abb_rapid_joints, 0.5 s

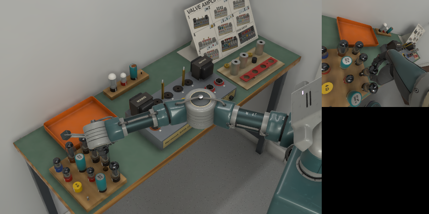R joints 89 -4 -96 44 59 -97 109, 695 13 135, 0 0 -100, 47 -88 0, 27, tips 15 24 124, 24 66 126, 6 66 125, -10 40 59, -21 39 54. Torso joints 672. Base. Camera 103 646 1175, 35 -62 -70, -87 -49 0
MoveAbsJ [88.5,-3.6,-96.4,44.0,58.6,-96.9,109.3], vmax, fine, tool0;
g_MoveTo 26.9;
Set_thumb [14.8,24.1,124.2];
Set_index [23.9,65.9,125.6];
Set_middle [6.4,66.0,124.8];
Set_ring [-9.6,39.8,59.2];
Set_little [-21.0,39.1,53.8];
Set_torso [672.3];
Set_base [0.0,0.0,0.0];

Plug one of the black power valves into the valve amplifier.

MoveAbsJ [96.7,18.1,-95.2,71.0,60.3,-95.3,99.1], vmax, fine, tool0;
g_MoveTo 11.3;
Set_thumb [18.8,59.1,110.3];
Set_index [21.1,46.8,118.6];
Set_middle [5.2,50.0,117.8];
Set_ring [-10.5,41.4,56.7];
Set_little [-21.0,40.1,51.8];
Set_base [0.0,-0.1,0.0];
